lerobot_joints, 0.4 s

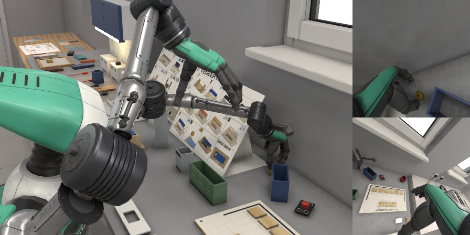R joints 149 8 -69 73 -89 113 -113, 428 49 405, 0 0 -100, 100 0 0, 96, tips 15 -12 123, 21 106 124, 4 106 125, -13 107 122, -28 104 102. L joints -50 125 57 73 73 -67 68, 666 466 38, 0 -1 -100, -69 -73 1, 47, tips 15 -16 124, 24 -78 125, 6 -78 125, -10 -40 66, -21 -39 59. Torso joints 147. Base. Camera 422 -716 685, -7 92 -38, 100 7 -1
{"right_j1.pos": 149.3, "right_j2.pos": 7.5, "right_j3.pos": -69.4, "right_j4.pos": 72.8, "right_j5.pos": -88.9, "right_j6.pos": 112.9, "right_j7.pos": -113.1, "right_grip.pos": 100, "right_thumb_x.pos": 15.0, "right_thumb_y.pos": -12.0, "right_thumb_z.pos": 123.1, "right_index_x.pos": 21.1, "right_index_y.pos": 105.6, "right_index_z.pos": 124.2, "right_middle_x.pos": 4.0, "right_middle_y.pos": 106.3, "right_middle_z.pos": 125.3, "right_ring_x.pos": -12.5, "right_ring_y.pos": 106.7, "right_ring_z.pos": 121.6, "right_little_x.pos": -28.1, "right_little_y.pos": 104.4, "right_little_z.pos": 102.2, "left_j1.pos": -50.1, "left_j2.pos": 125.0, "left_j3.pos": 57.4, "left_j4.pos": 72.8, "left_j5.pos": 73.3, "left_j6.pos": -66.8, "left_j7.pos": 68.4, "left_grip.pos": 49, "left_thumb_x.pos": 15.2, "left_thumb_y.pos": -15.8, "left_thumb_z.pos": 124.3, "left_index_x.pos": 23.5, "left_index_y.pos": -78.3, "left_index_z.pos": 125.0, "left_middle_x.pos": 6.5, "left_middle_y.pos": -78.1, "left_middle_z.pos": 125.0, "left_ring_x.pos": -10.2, "left_ring_y.pos": -39.8, "left_ring_z.pos": 65.7, "left_little_x.pos": -21.0, "left_little_y.pos": -38.8, "left_little_z.pos": 59.4, "t1.pos": 147.5, "forward.pos": 0.0, "left.pos": 0.0, "turn_left.pos": 0.0}

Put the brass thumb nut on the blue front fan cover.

{"right_j1.pos": 149.2, "right_j2.pos": 7.5, "right_j3.pos": -69.4, "right_j4.pos": 72.8, "right_j5.pos": -88.9, "right_j6.pos": 112.9, "right_j7.pos": -113.1, "right_grip.pos": 100, "right_thumb_x.pos": 14.9, "right_thumb_y.pos": -12.0, "right_thumb_z.pos": 123.1, "right_index_x.pos": 21.1, "right_index_y.pos": 105.6, "right_index_z.pos": 124.3, "right_middle_x.pos": 3.9, "right_middle_y.pos": 106.3, "right_middle_z.pos": 125.3, "right_ring_x.pos": -12.6, "right_ring_y.pos": 106.7, "right_ring_z.pos": 121.6, "right_little_x.pos": -28.2, "right_little_y.pos": 104.3, "right_little_z.pos": 102.2, "left_j1.pos": -50.5, "left_j2.pos": 125.0, "left_j3.pos": 57.1, "left_j4.pos": 73.1, "left_j5.pos": 72.9, "left_j6.pos": -66.2, "left_j7.pos": 69.1, "left_grip.pos": 50, "left_thumb_x.pos": 14.5, "left_thumb_y.pos": -15.4, "left_thumb_z.pos": 124.1, "left_index_x.pos": 23.6, "left_index_y.pos": -78.3, "left_index_z.pos": 125.0, "left_middle_x.pos": 6.5, "left_middle_y.pos": -78.2, "left_middle_z.pos": 124.7, "left_ring_x.pos": -10.2, "left_ring_y.pos": -39.9, "left_ring_z.pos": 65.4, "left_little_x.pos": -20.6, "left_little_y.pos": -38.8, "left_little_z.pos": 59.6, "t1.pos": 147.6, "forward.pos": 0.1, "left.pos": -0.2, "turn_left.pos": 0.0}
